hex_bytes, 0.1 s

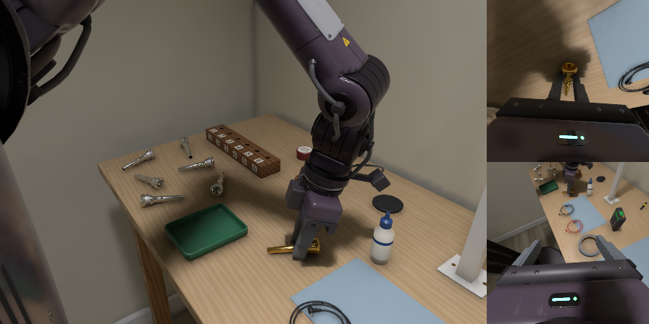R 180 228 26, -23 60 77, 97 8 23, 110. L 78 425 474, -25 97 1, -1 1 -100, 21. Camera 443, -2 49 87, 100 3 0

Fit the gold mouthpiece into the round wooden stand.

800800800800800800000800800800800800800FEF
